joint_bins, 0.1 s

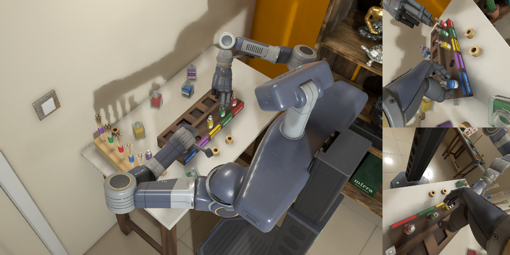R joints 57 79 -79 86 117 -102 -92, 406 -226 144, 3 3 -100, -60 80 0, 49, tips 14 15 124, 24 79 125, 6 79 125, -10 40 66, -21 39 60. L joints 35 89 -107 116 54 -42 18, 409 12 73, 25 8 -96, -29 96 1, 28, tips 14 -25 124, 24 -67 125, 6 -69 125, -10 -42 58, -22 -41 53. Torso joints 533. Base. Camera -169 692 1382, 38 -47 -80, -77 -64 1

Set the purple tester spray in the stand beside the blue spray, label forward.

126 126 129 134 125 143 151 132 128 128 128 128 128 128 128 128 128 128 128 128 128 128 128 130 137 135 131 141 126 124 109 129 127 128 128 128 128 128 128 128 128 129 129 128 128 128 128 128 128 128
